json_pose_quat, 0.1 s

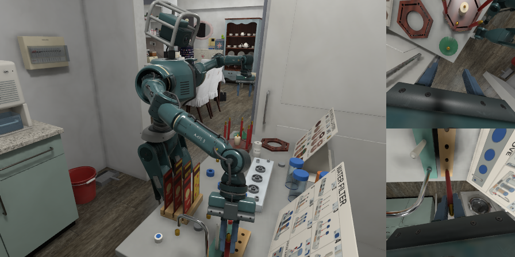R 521 -679 965, 6 -41 -91, 99 15 0, 13. L 360 341 1112, 0 0 -100, -98 -18 0, 60. Base. Camera 592 -1092 1436, -35 86 -37, 93 38 1
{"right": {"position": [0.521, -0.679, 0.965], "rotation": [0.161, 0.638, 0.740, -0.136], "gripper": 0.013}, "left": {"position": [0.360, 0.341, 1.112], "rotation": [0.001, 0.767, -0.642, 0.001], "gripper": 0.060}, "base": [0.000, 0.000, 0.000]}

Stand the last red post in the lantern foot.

{"right": {"position": [0.521, -0.665, 0.989], "rotation": [0.163, 0.629, 0.748, -0.134], "gripper": 0.000}, "left": {"position": [0.359, 0.341, 1.112]}}
